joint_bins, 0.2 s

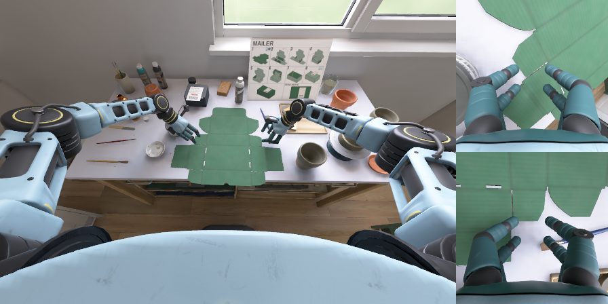R joints 70 39 -95 67 101 -52 21, 567 -184 794, 10 37 -92, 99 -2 11, 39, tips 19 -28 131, 19 28 131, -19 28 131, -19 -27 131. L joints 79 35 -112 63 123 -53 71, 552 178 799, -1 -42 -91, -52 -77 37, 38, tips 19 27 131, 19 -27 131, -19 -27 131, -19 27 131. Torso joints 710. Base. Head 1 59. Camera 122 1 1394, 51 1 -86, 1 -100 0

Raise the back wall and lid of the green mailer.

127 127 128 126 128 129 127 89 128 128 128 128 128 128 128 128 128 128 128 128 127 127 128 127 128 128 127 88 128 128 128 128 128 128 128 128 128 128 128 128 128 128 128 128 128 128
